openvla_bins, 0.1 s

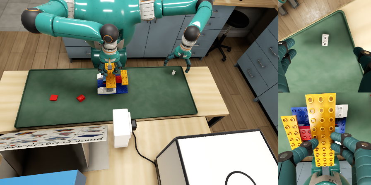R -146 -102 843, -14 54 83, -98 5 -19, 22, tips 0 -20 145, 12 19 146, -12 19 147. L 218 -152 986, -13 53 84, 92 37 -10, 113, tips 0 66 146, 12 -64 147, -12 -64 147. Base. Camera 778, 12 -54 -83

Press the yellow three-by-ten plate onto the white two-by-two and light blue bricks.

128 129 129 128 128 128 16 128 128 128 128 128 128 128 128 128 128 128 128 128 128 128 211 128 126 127 128 131 127 128 130 127 128 128 128
